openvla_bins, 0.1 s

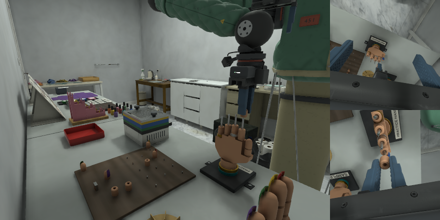R 227 -1 496, 2 96 27, 79 -18 58, 18. L 353 -270 598, 2 96 27, 75 16 -64, 110. Base. Camera 1167, -2 -96 -27

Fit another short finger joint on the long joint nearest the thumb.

128 133 129 128 128 128 0 128 128 128 128 128 128 255 128 128 128
